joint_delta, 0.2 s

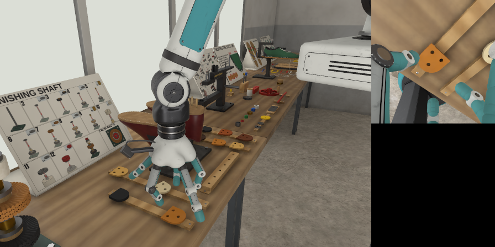R joints -62 55 101 -1 24 147, 302 454 84, 0 -1 -100, 10 -99 1, 68, tips 0 -42 146, 111 -36 131, 24 34 147, -25 34 146, -112 -36 130. Torso joints 836. Camera -109 771 464, 70 -61 -37, -66 -75 -1

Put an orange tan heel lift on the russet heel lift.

R500550474500472500501t500500500i503499497m500500500r500500500l499500500
